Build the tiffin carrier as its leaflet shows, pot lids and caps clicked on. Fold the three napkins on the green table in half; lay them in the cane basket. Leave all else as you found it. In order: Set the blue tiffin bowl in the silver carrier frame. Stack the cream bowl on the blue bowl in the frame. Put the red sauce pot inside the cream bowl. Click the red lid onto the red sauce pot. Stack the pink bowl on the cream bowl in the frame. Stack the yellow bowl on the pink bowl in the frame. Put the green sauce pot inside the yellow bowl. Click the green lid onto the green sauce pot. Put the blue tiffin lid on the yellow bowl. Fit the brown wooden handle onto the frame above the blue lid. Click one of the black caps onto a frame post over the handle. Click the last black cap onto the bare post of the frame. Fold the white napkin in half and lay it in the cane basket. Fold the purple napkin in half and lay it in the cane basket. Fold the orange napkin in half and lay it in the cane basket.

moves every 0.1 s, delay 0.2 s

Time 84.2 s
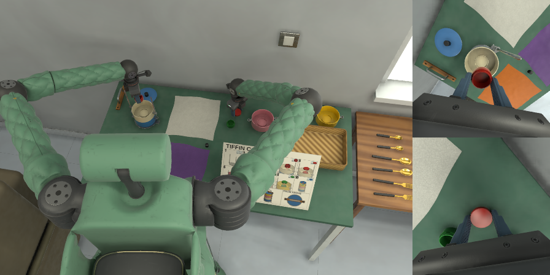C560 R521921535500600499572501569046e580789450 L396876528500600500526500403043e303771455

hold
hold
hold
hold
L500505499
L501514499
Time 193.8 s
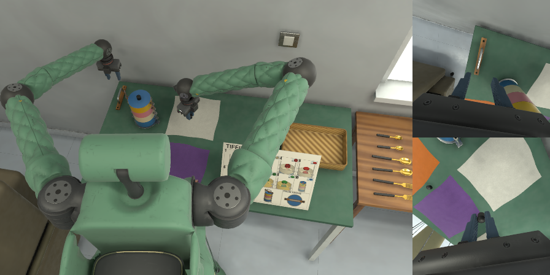C560 R462870497500600500560500580017e570758459 L361880564500600500599500487046e306777456

R488475507500501500500 L499538501e527530511
R491481505 L499528500501499500500
R494486503 L500518500
R498492501 L500509499
hold
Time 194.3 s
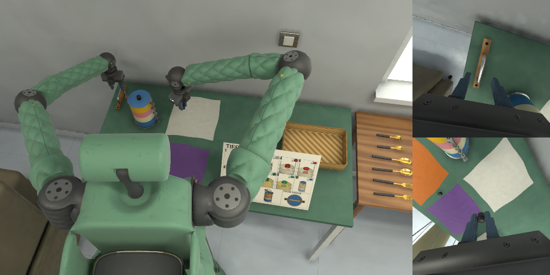C560 R455858501500600500562500579017e565752462 L359900565500600500599500487046e313789458

L500497499
hold
R501499499500501500500
L501498499
L501501499500500500492
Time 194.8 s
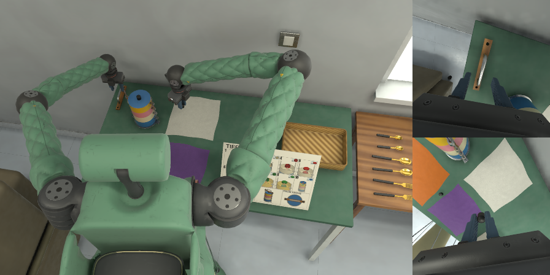C560 R455856501500600500562500579017e565751462 L359903565500600500599500487046e314791458

L501507499
L502514499
L502521499
L502526499
L501527499e529524508
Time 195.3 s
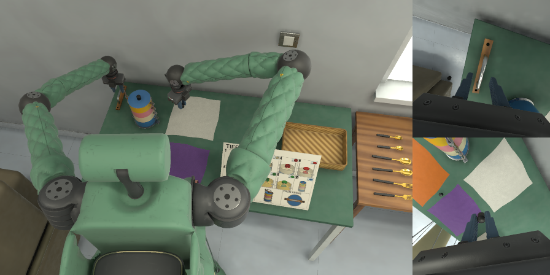C560 R455856501500600500562500578017e565751462 L359908566500600500599500487038e316793459

L501523498
L501516499
L500510498
hold
hold
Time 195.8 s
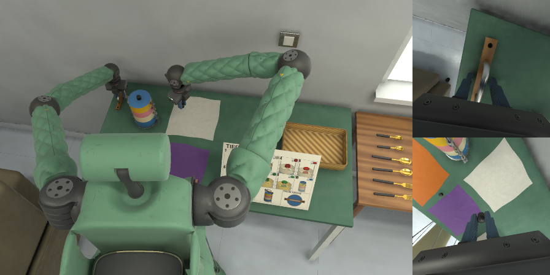C560 R455856502500600500562500578017e565751462 L359921566500600500599500487038e322801460

hold
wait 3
L502497499
hold
hold
hold
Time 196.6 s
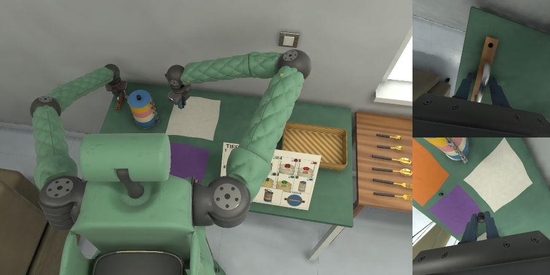C560 R455856502500600500562500578017e565751462 L359921566500600500599500487038e322802460

L500498499500501501462
L500498498
L500498498500500500500
hold
hold
L501497499
